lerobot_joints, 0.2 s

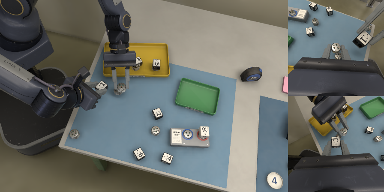R joints -50 74 -20 60 -123 -59 79, 419 320 124, -28 65 -71, 92 39 0, 29. L joints 57 24 9 118 70 28 39, 421 401 80, 65 -27 -71, -39 -92 -1, 32. Torso joints 514. Camera 808 243 865, -36 24 -90, 46 89 6
{"right_j1.pos": -50.0, "right_j2.pos": 74.1, "right_j3.pos": -19.5, "right_j4.pos": 60.1, "right_j5.pos": -123.0, "right_j6.pos": -58.7, "right_j7.pos": 78.6, "right_grip.pos": 27, "left_j1.pos": 57.4, "left_j2.pos": 23.7, "left_j3.pos": 9.4, "left_j4.pos": 117.9, "left_j5.pos": 70.0, "left_j6.pos": 28.3, "left_j7.pos": 38.9, "left_grip.pos": 29, "t1.pos": 514.3}

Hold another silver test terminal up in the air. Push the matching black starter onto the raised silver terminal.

{"right_j1.pos": -49.4, "right_j2.pos": 77.0, "right_j3.pos": -19.1, "right_j4.pos": 50.9, "right_j5.pos": -127.4, "right_j6.pos": -70.3, "right_j7.pos": 76.9, "right_grip.pos": 0, "left_j1.pos": 58.1, "left_j2.pos": 22.8, "left_j3.pos": 6.4, "left_j4.pos": 118.7, "left_j5.pos": 58.8, "left_j6.pos": 36.4, "left_j7.pos": 39.1, "left_grip.pos": 20, "t1.pos": 514.3}
